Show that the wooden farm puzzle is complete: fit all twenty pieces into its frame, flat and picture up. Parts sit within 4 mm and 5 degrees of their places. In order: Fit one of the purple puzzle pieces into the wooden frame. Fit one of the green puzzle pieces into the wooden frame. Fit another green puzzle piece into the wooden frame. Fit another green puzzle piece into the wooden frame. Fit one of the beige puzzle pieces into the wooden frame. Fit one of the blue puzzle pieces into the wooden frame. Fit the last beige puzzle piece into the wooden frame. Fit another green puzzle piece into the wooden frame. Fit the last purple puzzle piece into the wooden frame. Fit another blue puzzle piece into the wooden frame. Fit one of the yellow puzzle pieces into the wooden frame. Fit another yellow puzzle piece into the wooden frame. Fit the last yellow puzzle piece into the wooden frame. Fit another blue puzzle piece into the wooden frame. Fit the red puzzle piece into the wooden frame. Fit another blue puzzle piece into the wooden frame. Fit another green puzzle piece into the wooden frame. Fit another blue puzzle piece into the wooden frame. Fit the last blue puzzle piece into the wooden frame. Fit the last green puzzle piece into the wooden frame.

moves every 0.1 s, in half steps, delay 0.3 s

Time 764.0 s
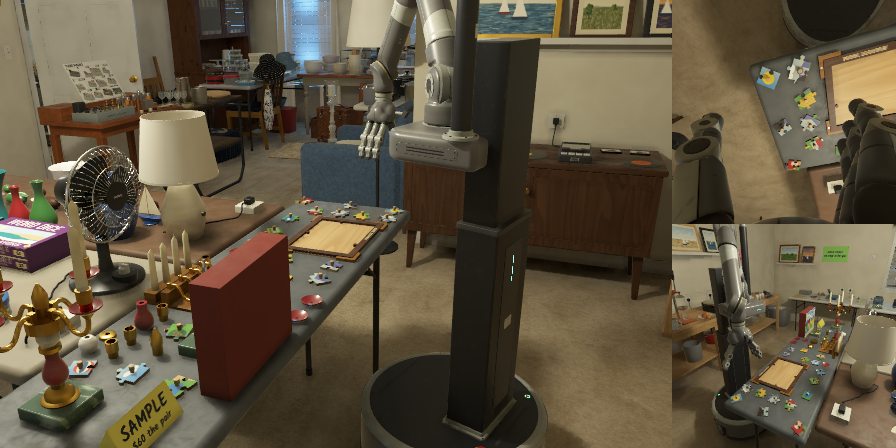C520 R542620772500600500437500422152t500408676i530590678m500590678r470590678e567473717

hold
R500504500
R500516500e500516500
R500532500e499532498
R499544498e500542500
R500550500e500546506
R500546500e499544504
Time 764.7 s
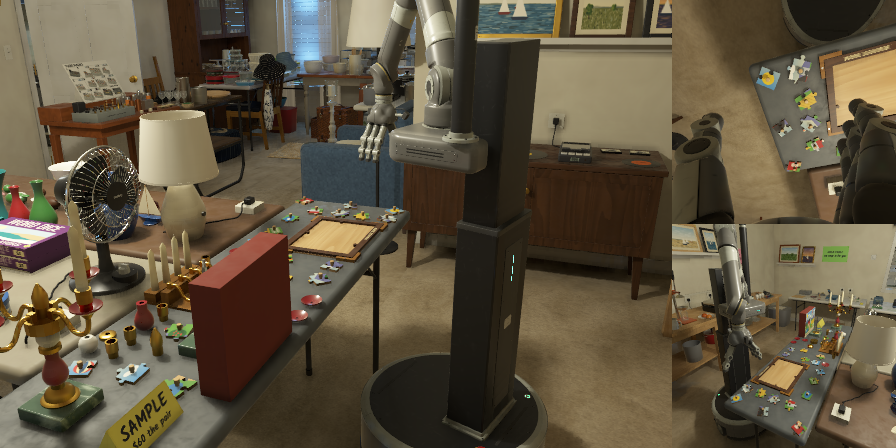C520 R542624772500600500437500422152t500408676i530590678m500590678r470590678e567477718

R500542500e500540500
R500540500e500540500
R500540500e500540500
R500538500e499540498
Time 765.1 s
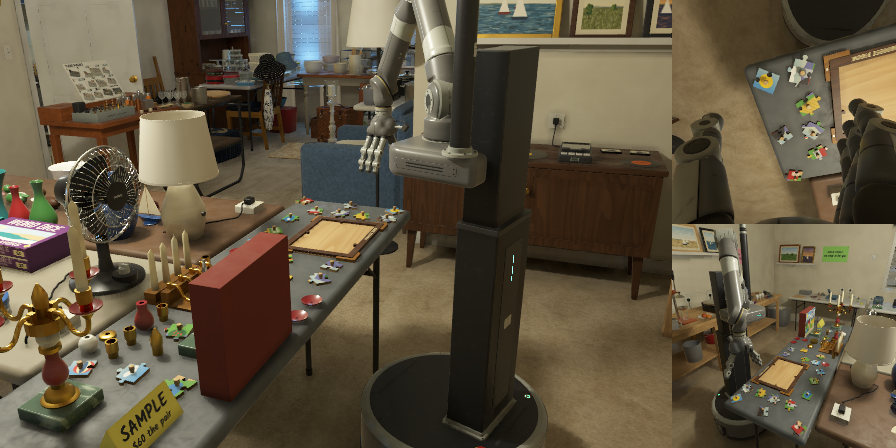C520 R542635772500600500437500422152t500408676i530590678m500590678r470590678e567486718

R500538500e499540498
R500532500e502536493
R500518500e502524491
hold
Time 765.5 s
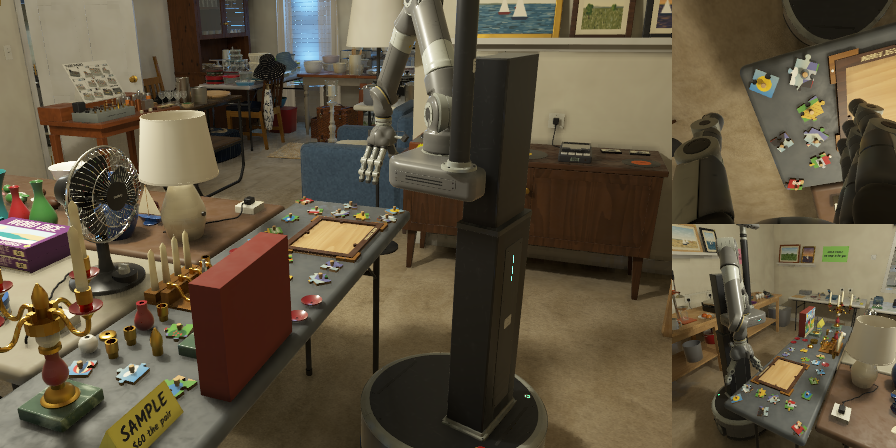C520 R542644772500600500437500422152t500408676i530590678m500590678r470590678e567495718

hold
hold
hold
hold
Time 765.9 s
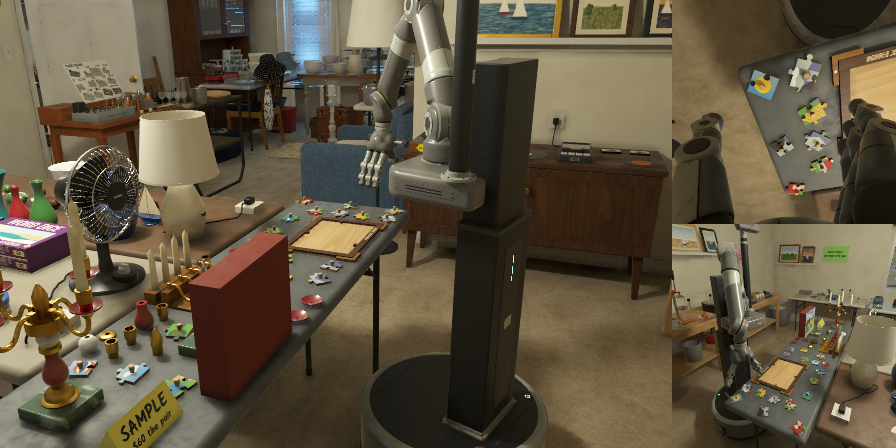C520 R542646772500600500437500422152t500408676i530590678m500590678r470590678e567498717

R497502490t500508500i500492500m500492500r500492500
R493502481500502500500t500512500i500488500m500488500r500488500
R489502474500504500500i500489500m500489500r500489500
R487504466500504500500t500509499i500490499m500490499r500490499
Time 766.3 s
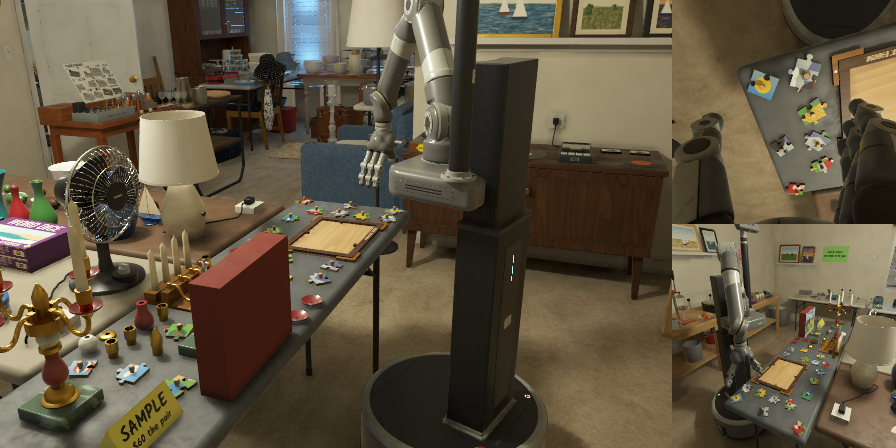C520 R542646772500600500437500422152t500409676i530588678m500588678r470588678e567498717

R485508456500506500500t500507499i500489499m500489499r500489499
R480508447500508500500t500507500i500489500m500489500r500489500
R476508438500508500500t500507500i500488500m500488500r500488500
R474508432500508500500t500507500i500488500m500488500r500488500
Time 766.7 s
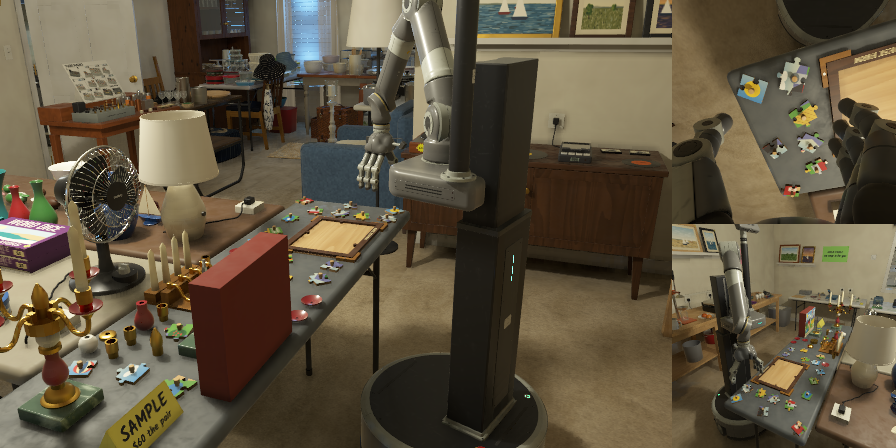C520 R539647764500600500434500425127t500422676i530573678m500573678r470573678e565497714

R473510428500508500500t500508500i500488500m500488500r500488500
R470510425500510500500t500508499i500488500m500488500r500488500
R472510425498510501500t500509499i500488500m500488500r500488500
R473510427498508501500t500510500i500488500m500488500r500488500
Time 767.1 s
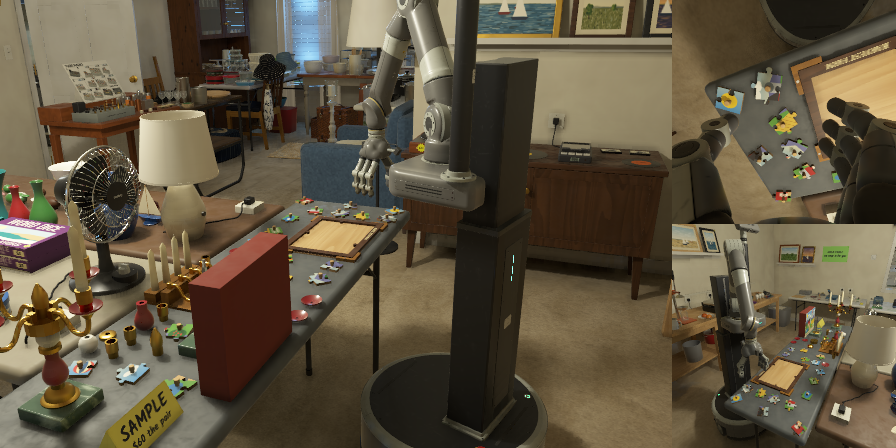C520 R533649749500600501429501429105t500430676i530559678m500559678r470559678e560494708

R473510427498508501500t500511500i500488500m500488500r500488500
R472510425500510500500t500511500i500488500m500488500r500488500
R470510425500510500500t500511500i500488500m500488500r500488500
R470510425498510501500t500511500i500488500m500488500r500488500
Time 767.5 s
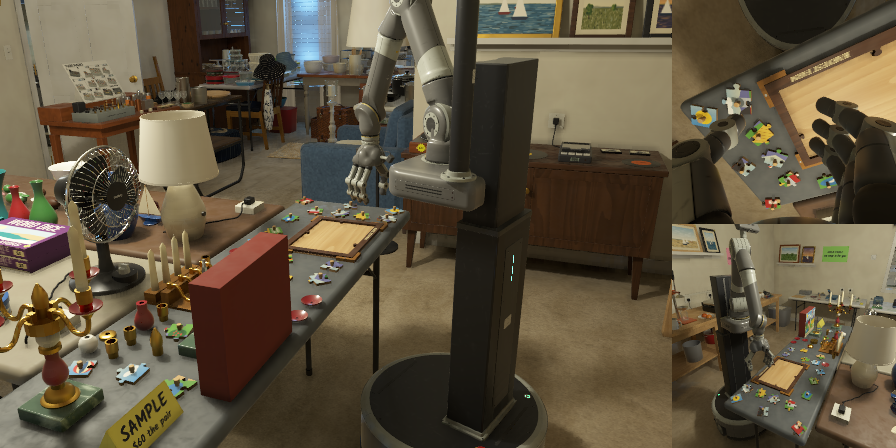C520 R527651733500600500424500435081t500440676i530545678m500545678r470545678e554492702

R469510428498510501500t500512500i500488500m500488500r500488500
R467510428500508500500t500512500i500488500m500488500r500488500
R467510428500508500500t500512500i500495500m500495500r500495500
R467510428499510502500t500512500i500495500m500495500r500495500
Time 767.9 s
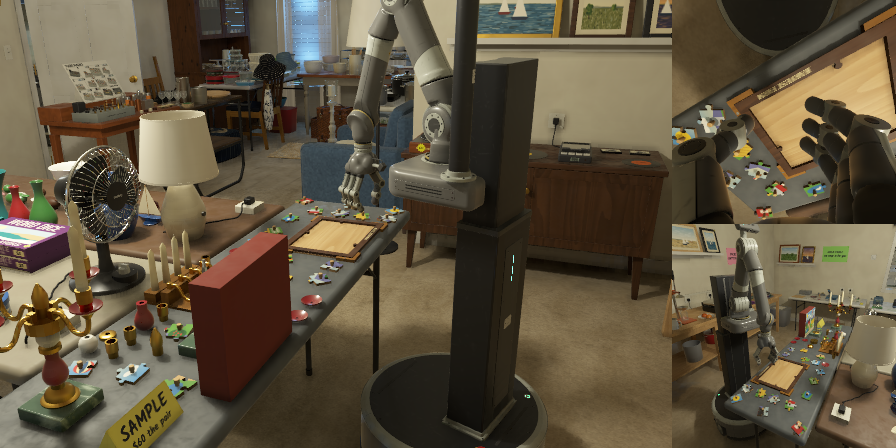C520 R520653716500600500419500441055t500452676i530531678m500531678r470531678e546492694

R465510430499510502500t500512500
R467510428498508501500t500512500
R468510426500508500500t500503499i500498499m500498499r500498499
R473510427500510500500t500507498i500495499m500495499r500495499
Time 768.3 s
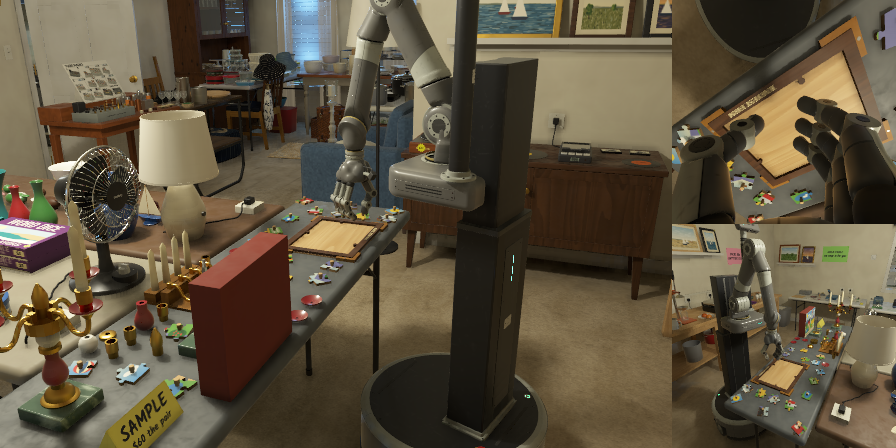C520 R512656700500600500415500448035t500465676i530523678m500523678r470523678e538492686

R475510426498510501500t500502500i500499500m500499500r500499500
R475510426498508501500t500507498i500497499m500497499r500497499
R478510425500508500500t500501501i500503501m500503501r500503501
R480510423500508500500t500502500i500501500m500501500r500501500
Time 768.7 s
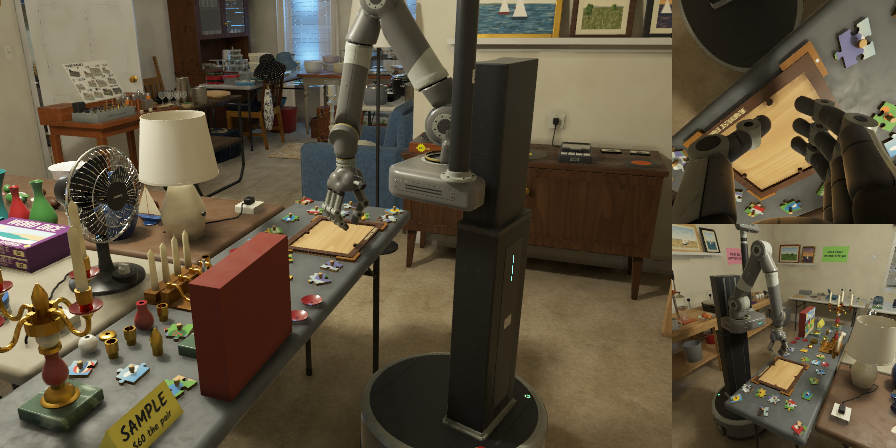C520 R506658683500600500411500454024t500473675i530520677m500520677r470520677e531494675

R478510423499510502500t500505499i500498500m500498500r500498500
R477510426499510502500t500501500i500501500m500501500r500501500
R477510426498508501500
R477508426498508501500t500498501
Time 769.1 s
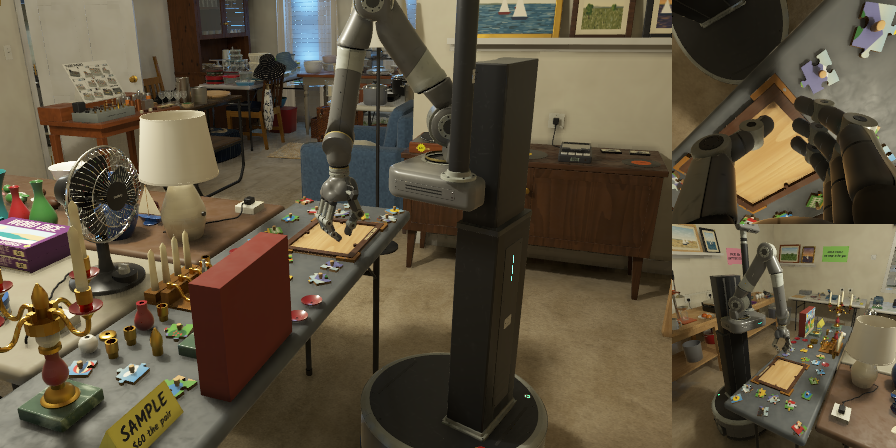C520 R501660666500600501408500460022t500476675i530521678m500521678r470521678e526496663

R473508427500510500500
R473510427500510500500i500501500m500501500r500501500e490516437
R474512430498508501500e492516444
R478512438498508501500e492516453
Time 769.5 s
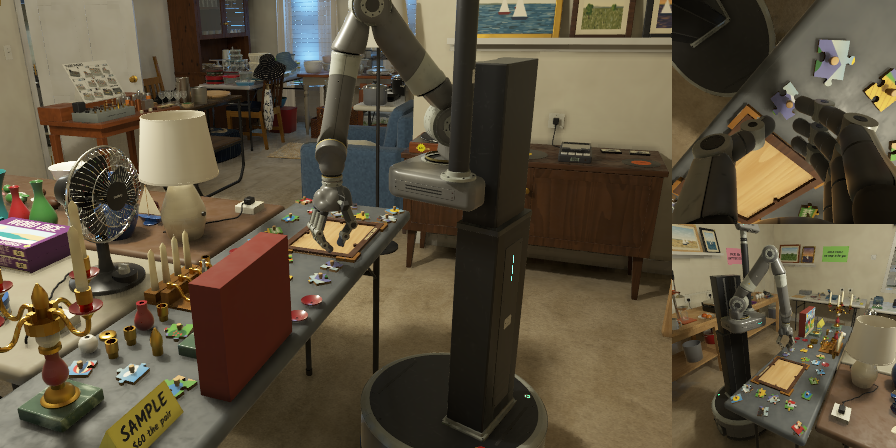C520 R495663650500600500406500467022t500476675i530522678m500522678r470522678e523498650

R480512445500508500500e494516460
R481512451500506500500e493516465
R486512462
R492512475499502502500
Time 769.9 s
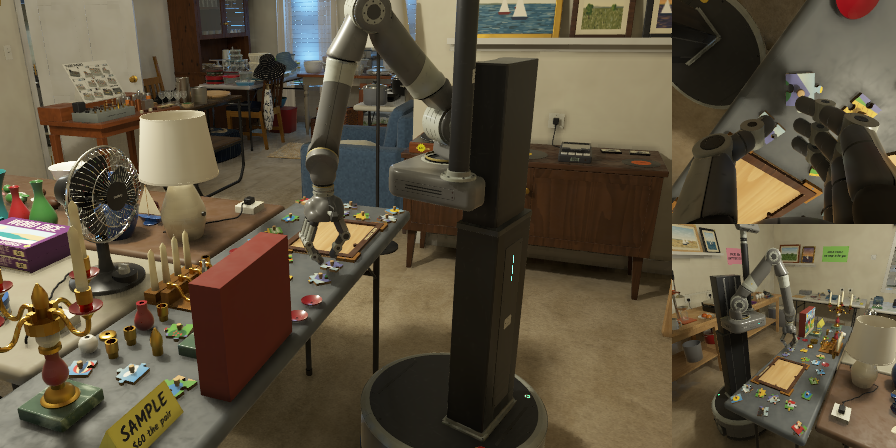C520 R490665635501600500403501474023t500476675i530522678m500522678r470522678e521502638

R495510487
R496508491500502500500
R497508495
R499506498
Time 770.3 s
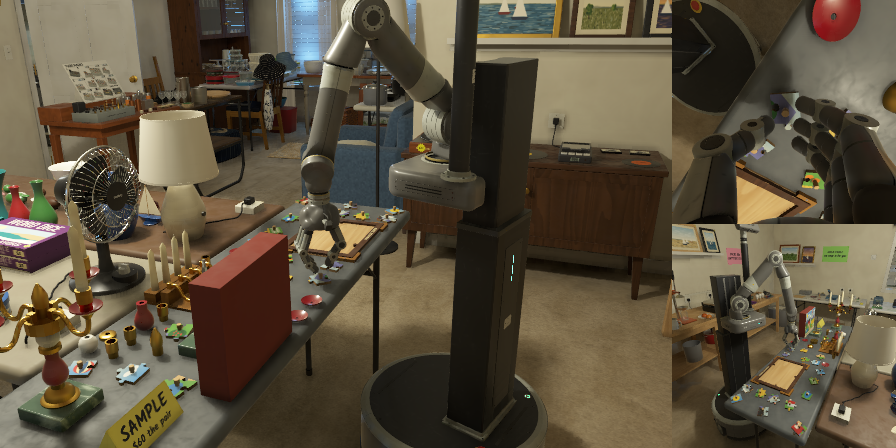C520 R487668629500600500403500476023t500476675i530523678m500523678r470522678e519505633

hold
hold
hold
R501510502
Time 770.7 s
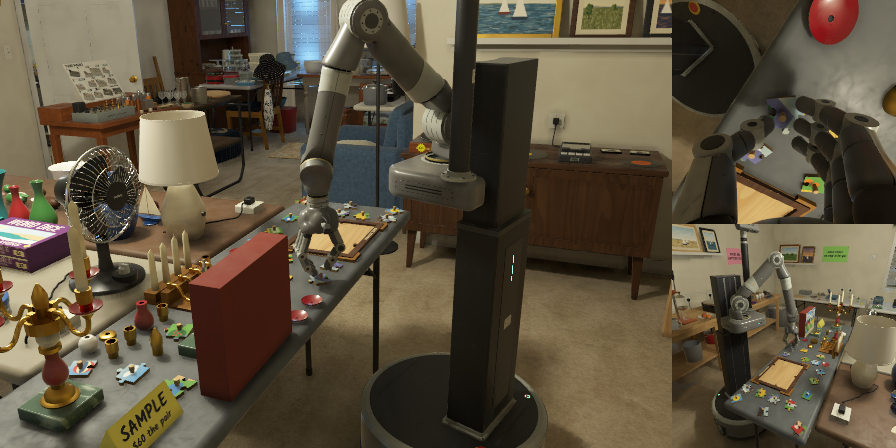C520 R487669628500600500403500476023t500476675i530523678m500523678r470522678e518506632

R501518502t500502500i500499500m500499500r500499500
R501522502i500497500m500497500r500497500
R500520500t500501500i500499500m500499500r500499500
R500514500t500503500i500498500m500498500r500498500
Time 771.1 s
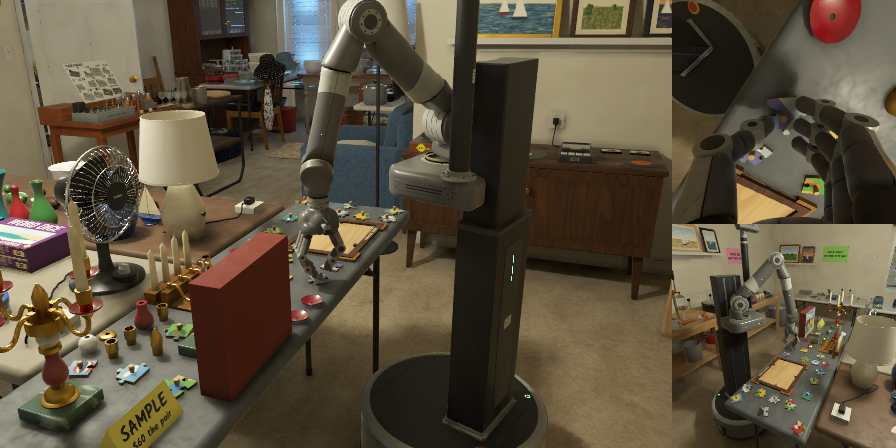C520 R487671629500600500403500476023t500476675i530522678m500522678r470522678e517508632

R500508500t500504500i500496500m500496500r500496500
R500504500
Rt500504500i500496500m500496500r500496500
Rt500504500i500495500m500495500r500495500
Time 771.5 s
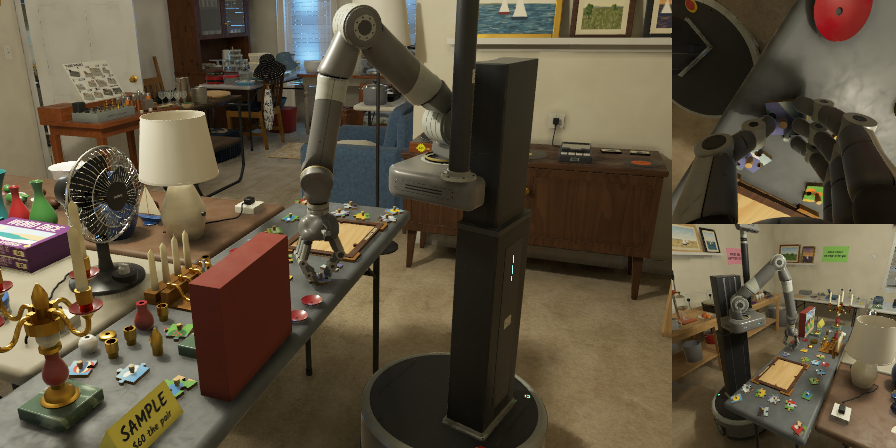C520 R487675629500600500403500476018t500479675i530520678m500520678r470520678e514510632

Rt500504500
Rt500501500i500499500m500499500r500499500
Rt500502499i500500499m500499499r500500499
R500498500t500502499
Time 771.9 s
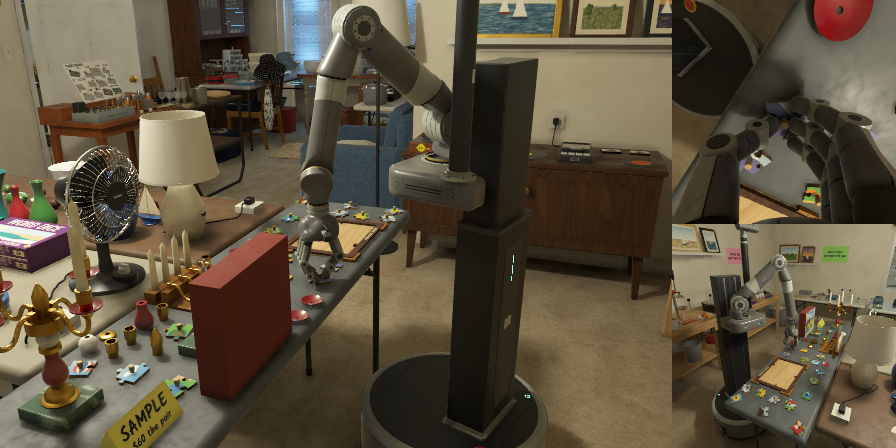C520 R487675629500600500403500476009t500483676i530515678m500515678r470515678e514511632

R500492500t500504499i500498500m500497499r500498500
R501484502
R501472502
R500462506500502500500t500502499
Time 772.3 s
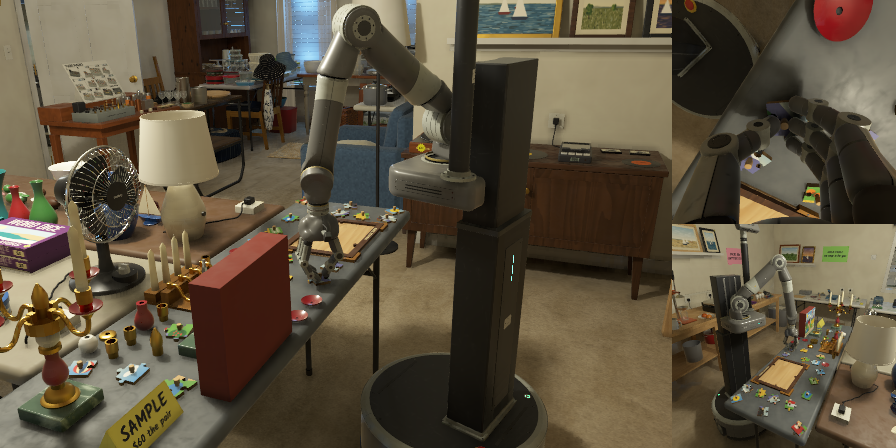C520 R487674629500600500403500476009t500483675i530514677m500516678r470514677e514510632

R497460521500508500500m500496499
R496464542500514500500
R491476570500524500500
R489486592499534498500
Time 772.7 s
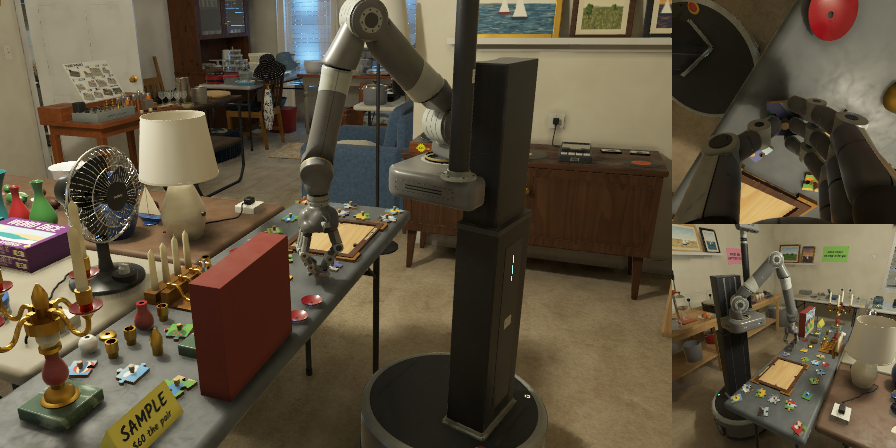C520 R487667631500600500402500479008t500484675i530513678m500516678r470513678e520504634

R486494607499538498500
R487498617500540500500
R487500619500542500500
R485502618502542499500
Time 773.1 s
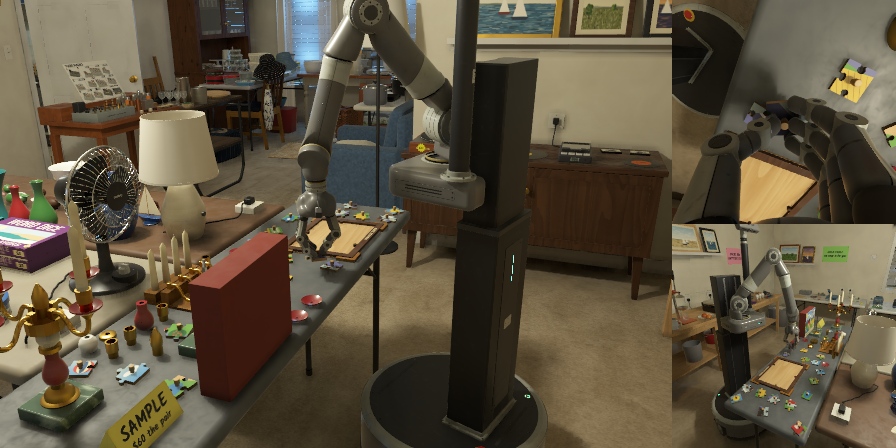C520 R484663650500600500400500503008t500484675i530512678m500515678r470512678e519501646

R485502611502540499500
R489506600502536499500
R491514579500528500500
R494520555501520502500
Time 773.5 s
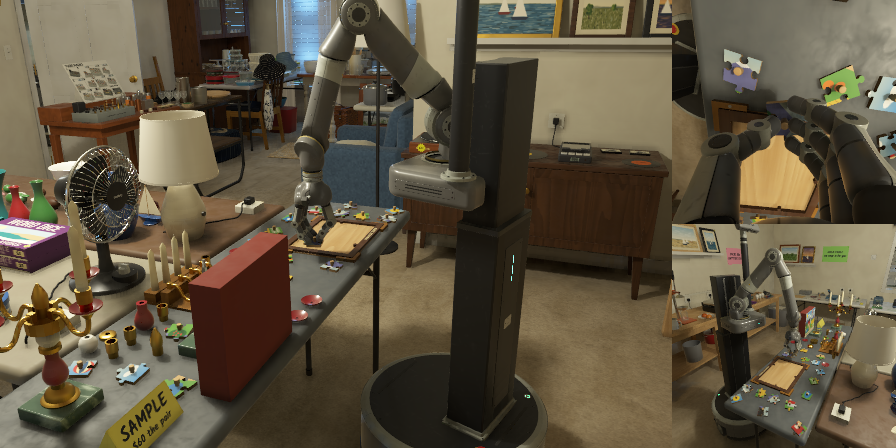C520 R481663676500600500406500534008t500484675i530512678m500515678r470512678e516503660

R497524530502510501500
R498526509
R500520500
R500512500500500500500
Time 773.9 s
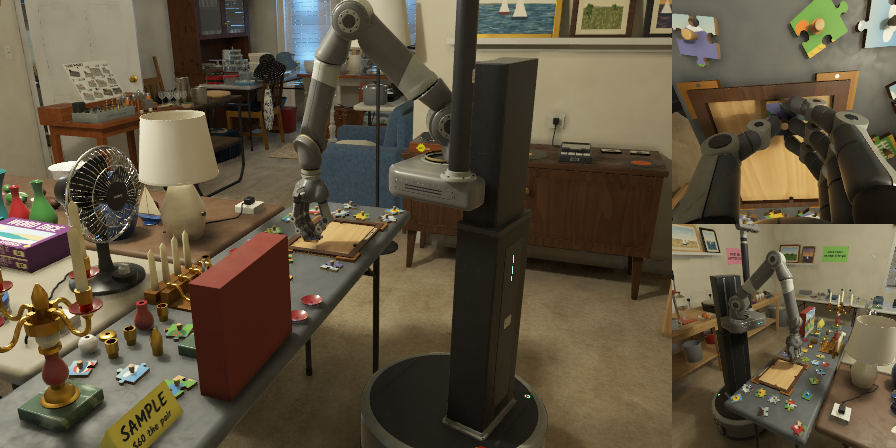C520 R480667689500600500413500549008t500484675i530512678m500515678r470512678e512507668

hold
R500502500
hold
hold
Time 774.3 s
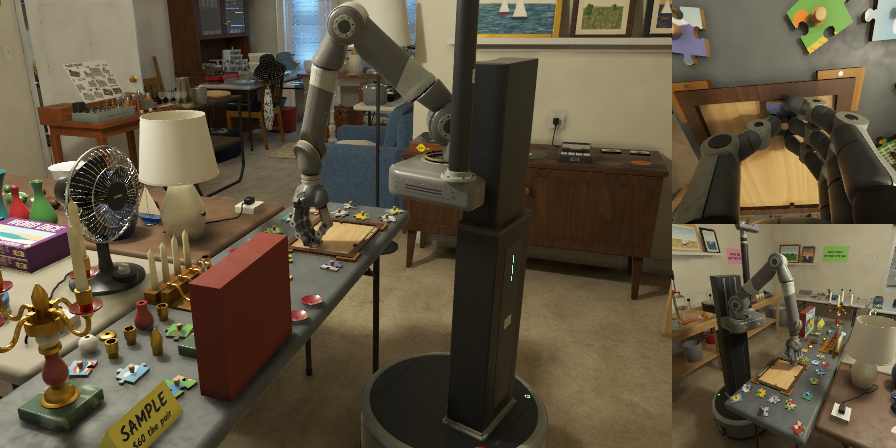C520 R480671689501600500413500549008t500484675i530512678m500515678r470512678e509509669

R500500500
R502502499502502499500
R502506499
R500508500
R501510502
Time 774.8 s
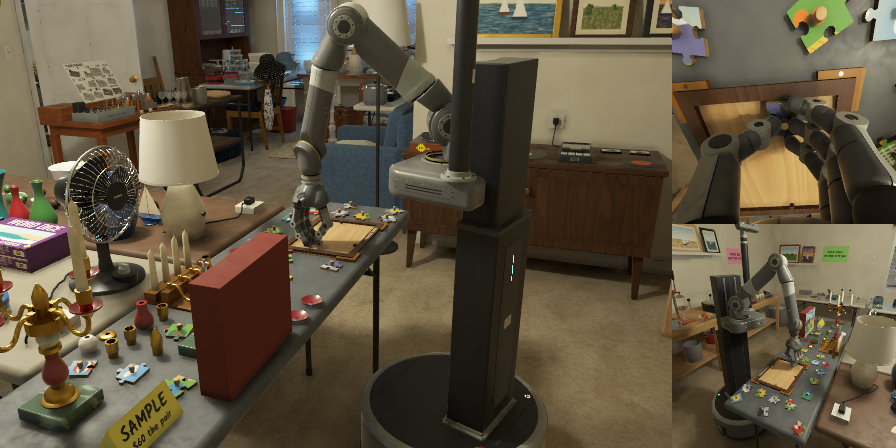C520 R480671689501600501413500549008t500484675i530512678m500515678r470512678e509510668

R500510500
R499508498
R500504500
R501502502
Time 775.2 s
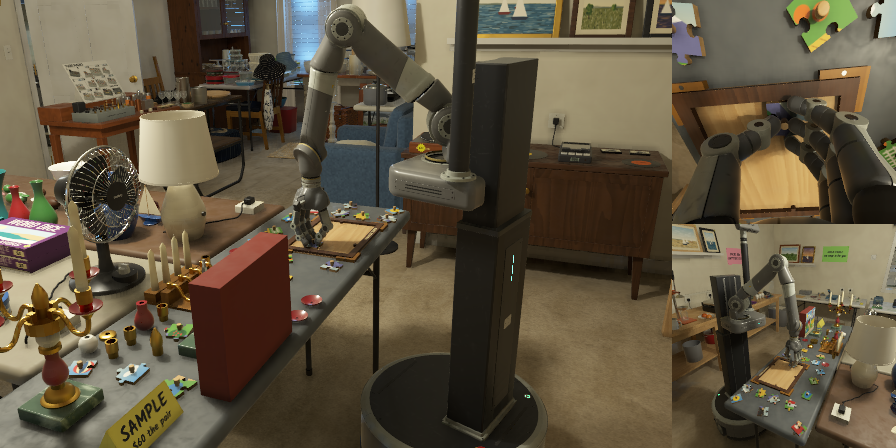C520 R480673689501600501413500550008t500484675i530512678m500515678r470512678e508511669

hold
hold
Rt500502500m500497499
Rt500501500m500499500
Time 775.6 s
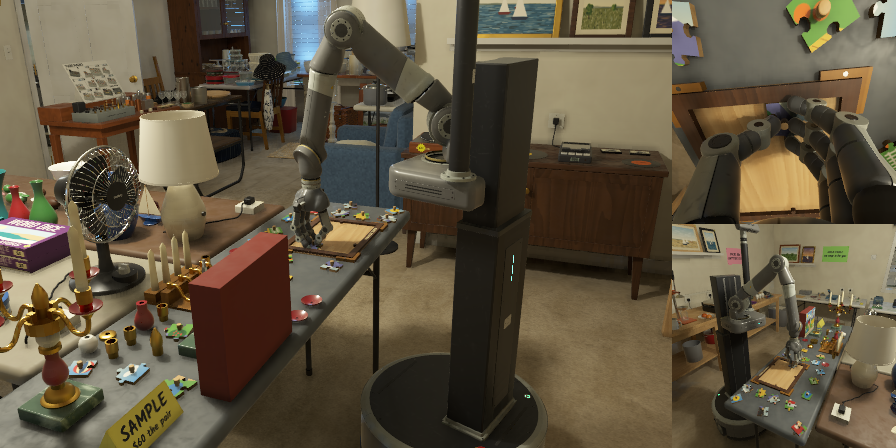C520 R480674689501600501413500550009t500483676i530513678m500516678r470513678e507512669

Rt500499500i500501500m500501500r500501500
Rt500498500i500503500m500502500r500503500
Rt500496500i500504500m500504500r500504500
Rt500495500i500505500m500505500r500505500
Rt500492500i500507500m500507500r500507500
Rt500491500i500506500m500506500r500506500
Rt500496500m500505500
hold
Rr500501500
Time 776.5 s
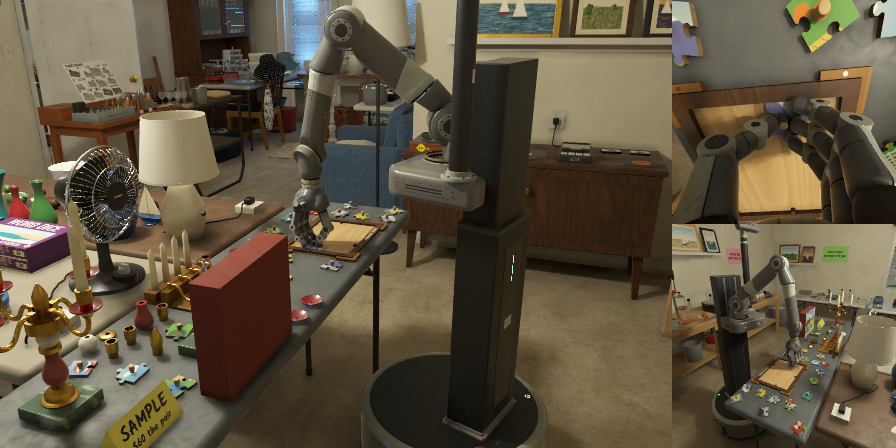C520 R480674689501600501413500550020t500478675i530519678m500521678r470519678e507512669

Ri500502500
Ri500502500
R500494500
R500486500
R495476505m500498500e513486486
R487468514e513484486
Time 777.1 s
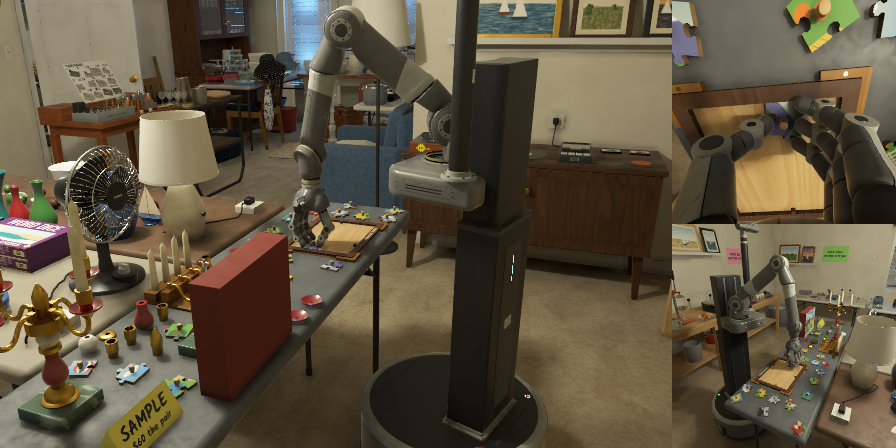C520 R480674689501600501413500550026t500475675i530523678m500525678r470522678e508511669

R469470533i500499500e508492498
R453478551e497506511
R434488573e482522525
R421494587498498501500e470536535
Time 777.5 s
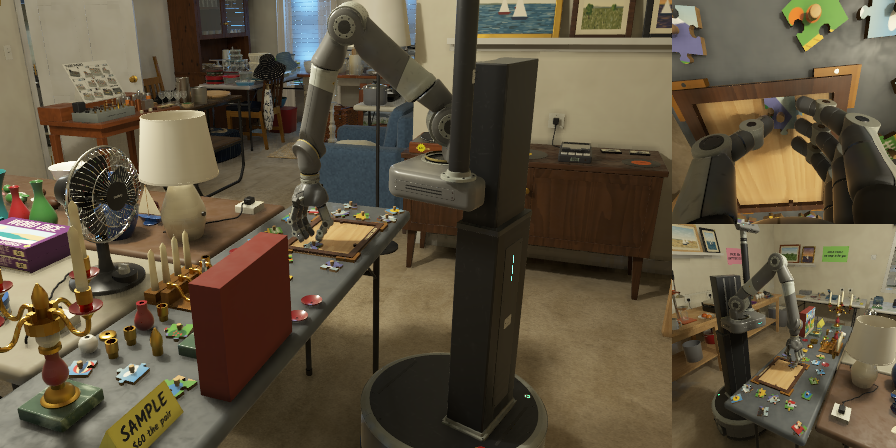C520 R478668691500600501413500550025t500475675i530523678m500523678r470522678e510509667

R415500594e467546542
R415502594e468552545
R423504586e470552543
R434506573e475550538
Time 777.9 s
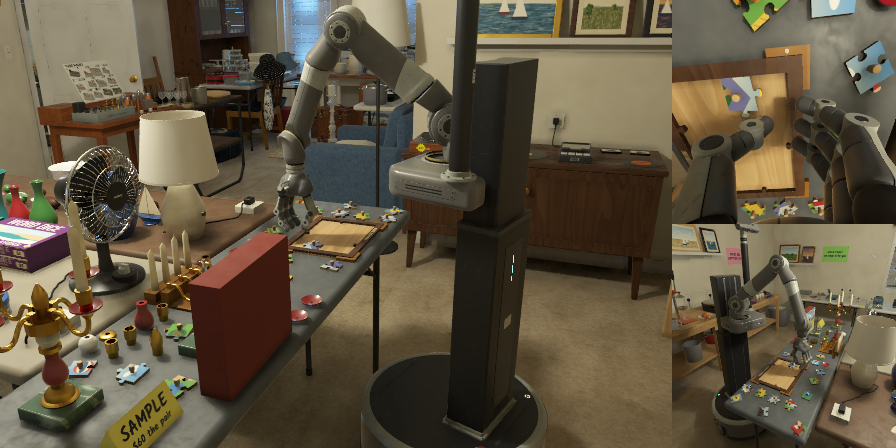C520 R462665708501600500413501549025t500475675i530522678m500523678r470522678e504516674

R452510554e480542528
R471514532
R487512514
R497510503
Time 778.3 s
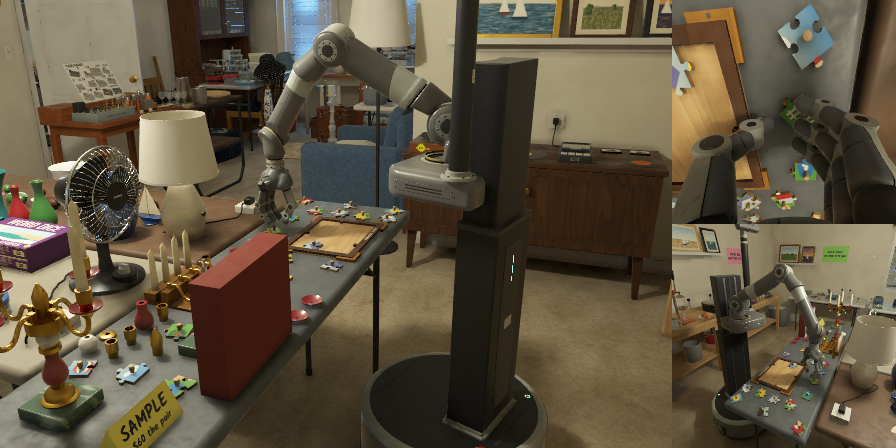C520 R446667726501600500413501549025t500475675i530522678m500523678r470522678e498528683

hold
hold
hold
R500508500i500501500
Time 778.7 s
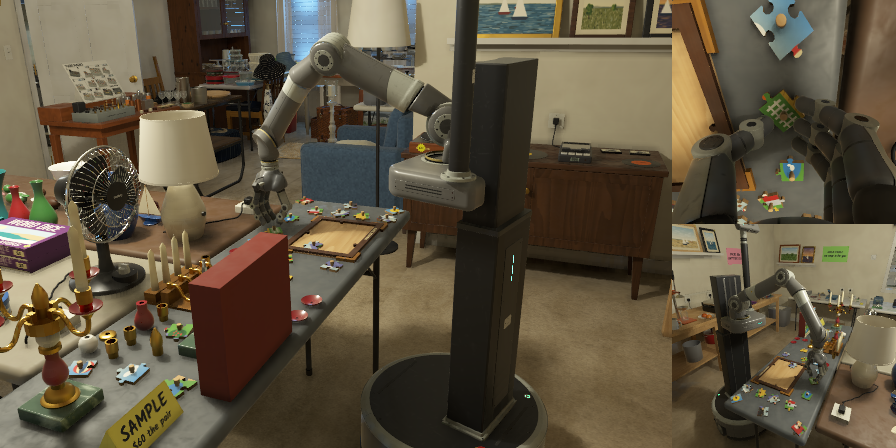C520 R443669729501600500413501549025t500475675i530522678m500523678r470522678e497530684

R500518500t500503499i500499500m500499500r500499500
R500522500t500504500i500496500m500496500r500497500
R500522500t500508500i500492500m500492500r500496500
R500516500t500509500i500496500m500496500r500496500
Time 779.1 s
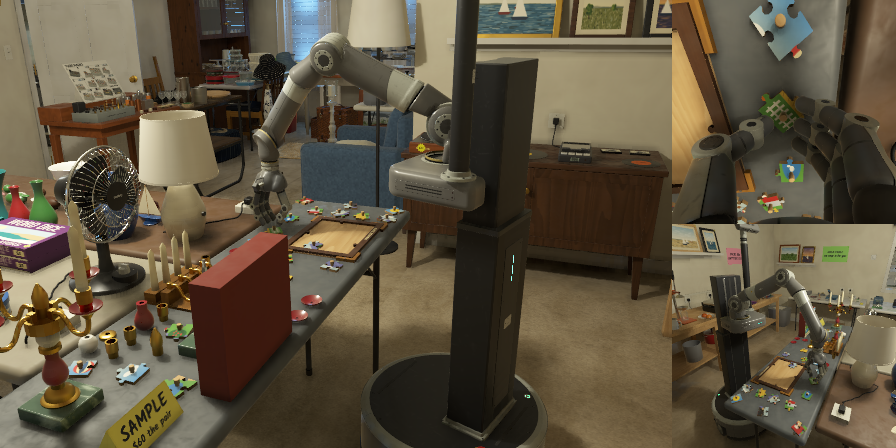C520 R443670729500600500413500549025t500475675i530522678m500523678r470522678e497532684

R500508500t500504500i500496500m500495500r500496500
Rt500504500i500496500m500496500r500496500
Rr500496500
Rt500500501i500501500m500500499r500501500
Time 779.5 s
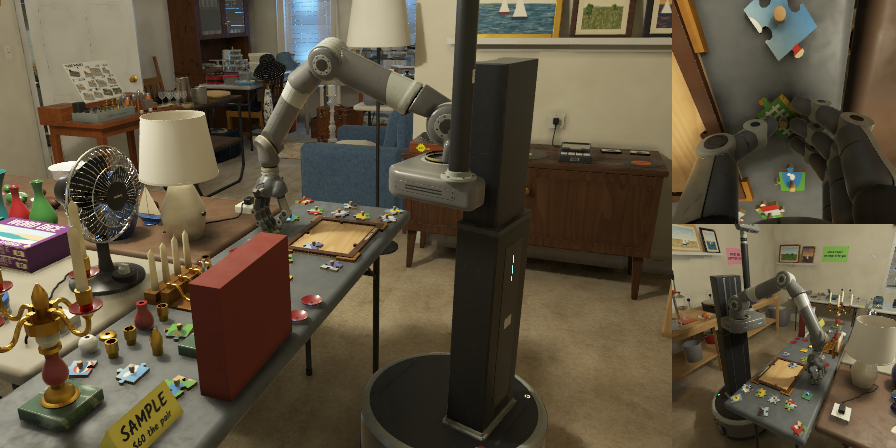C520 R443675729500600500413500549012t500482675i530517678m500517678r470518678e496534685

Rt500502499i500501500m500499499r500501500
Rr500501500
Rt500504499i500499500m500497500r500498500
hold
R500494500
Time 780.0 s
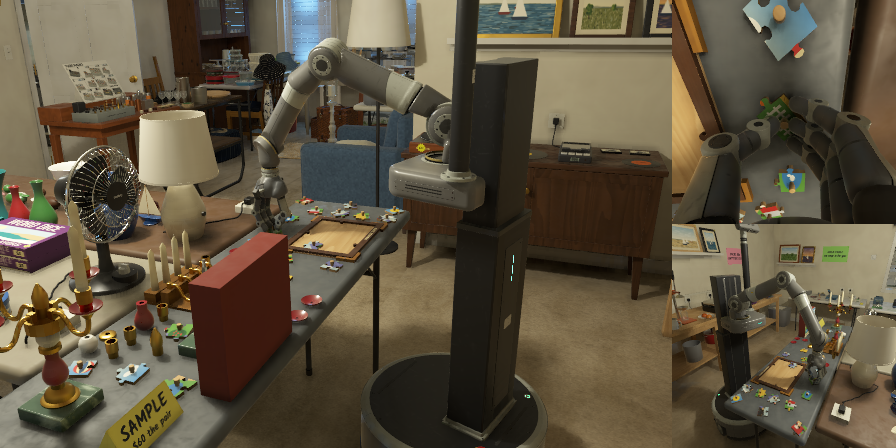C520 R443675729500600500413500549009t500483676i530515678m500516678r470516678e496534685

R500484500i500499500
R502470499t500503499i500499500m500496499
R508460500500502500500m500495498r500499500
R527458501500506500500i500499500
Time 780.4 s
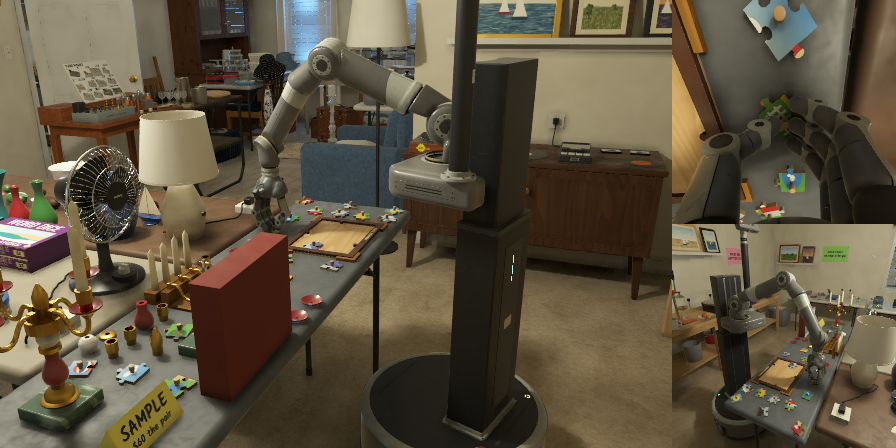C520 R443674729500600500413500549008t500485676i530514678m500516679r470514678e496533685

R550464502500512500500
R578476505500518500500
R602486504500524500500
R618494502499526498500
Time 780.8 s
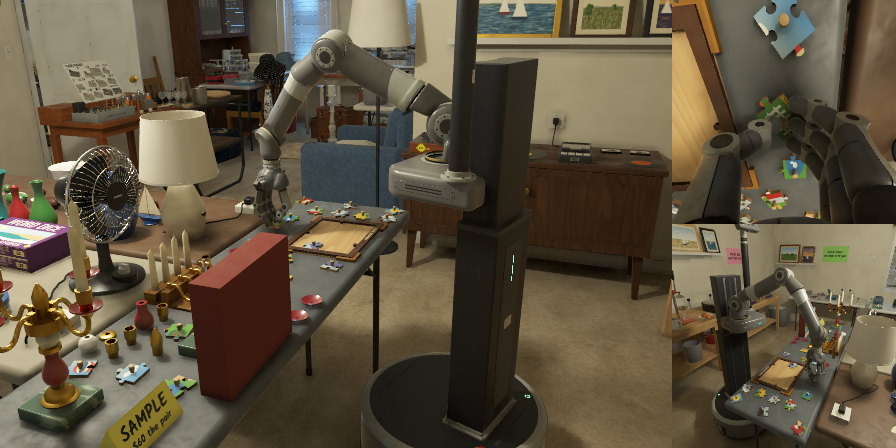C520 R448666729500600500415500552008t500485676i530513678m500516678r470514678e501524683

R625498503498528499500
R627500504498530499500e541462514
R625500505499530498500
R625500503499530498500
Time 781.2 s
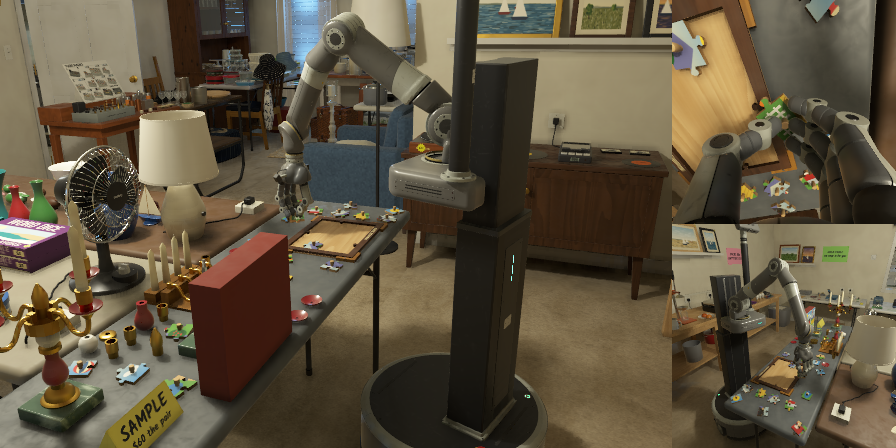C520 R471663730500600500426500567008t500485676i530513678m500516678r470513678e510513686

R627500502499528498500
R621502504499526498500
R612506502499526498500
R589512502499522498500
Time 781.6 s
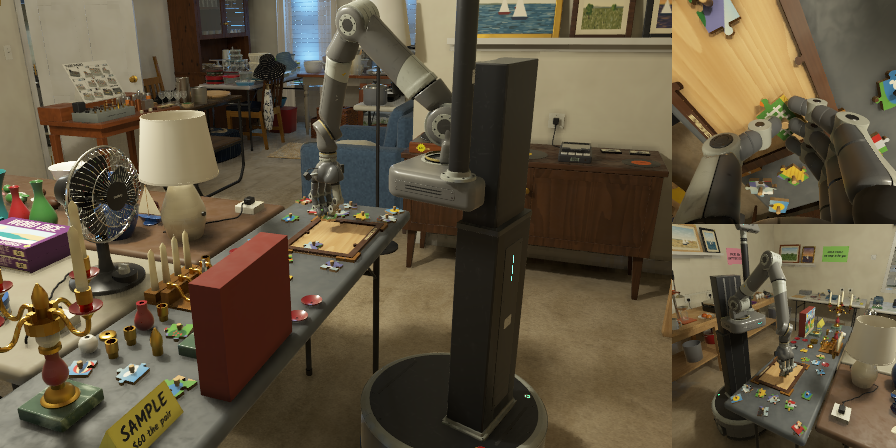C520 R499663730500600500443500582008t500485676i530513678m500516678r470513678e521505691

R565520502499514498500
R535526501500508500500
R515526500
R504520501
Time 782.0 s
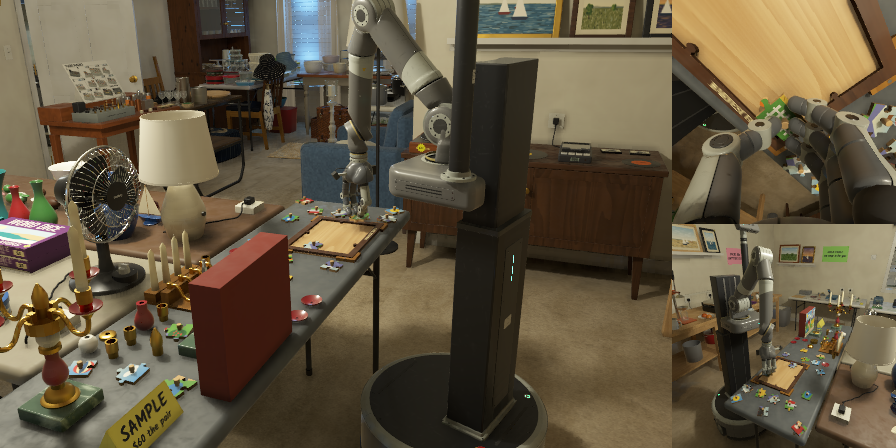C520 R522665731500600500459500591008t500485676i530513678m500516678r470513678e530503700

R500512500
R499506498
R500502500
hold
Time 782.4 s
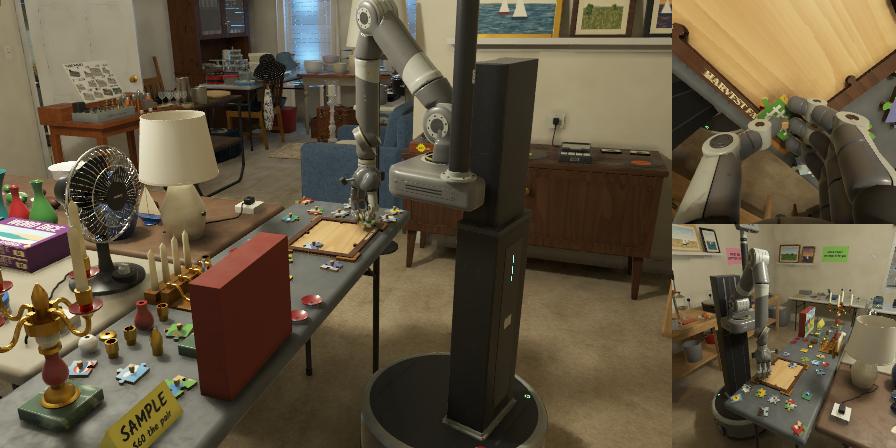C520 R525670731500600500461500592008t500485676i530513678m500516678r470513678e531506706

hold
R498500501505500503500
R498500501509500504500
R502500499507500502500
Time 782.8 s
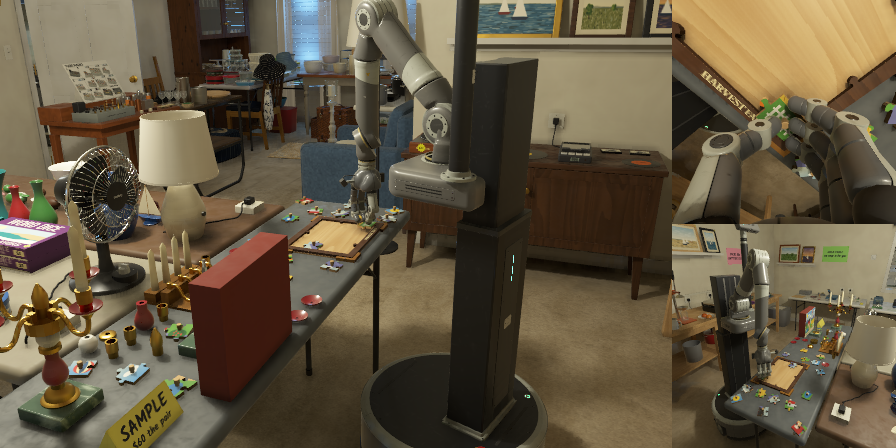C520 R525670731500600500461500592008t500485676i530513678m500516678r470513678e531506706

R500502500
R500506500
R500508500
R500508500
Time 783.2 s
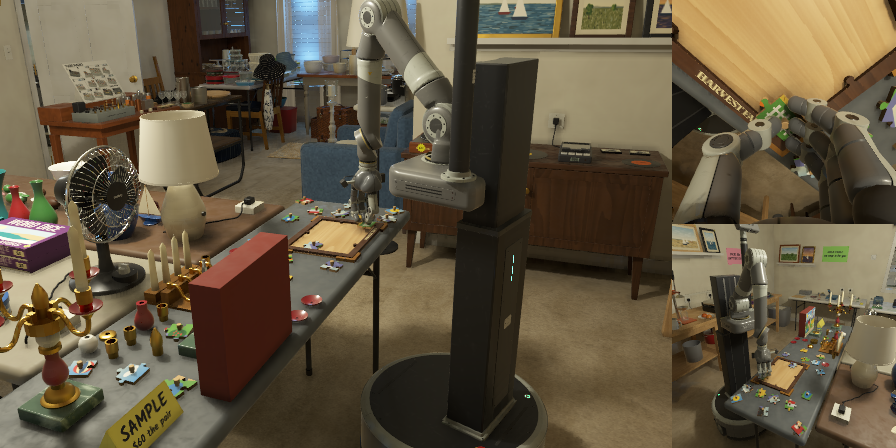C520 R525671731498600505461495592008t500485676i530513678m500516678r470513678e534505708

R500508500
R500508500
R500506500
hold
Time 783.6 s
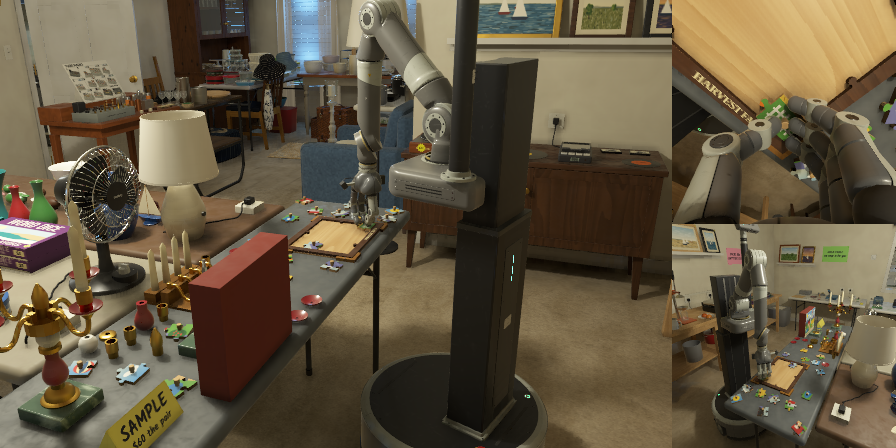C520 R525673731498600504461495592008t500485676i530513678m500516678r470513678e533507710

hold
Rt500502499m500497499
Rt500501500m500499500
Rt500499500i500501500m500501500r500501500
Rt500498500i500503500m500502500r500503500
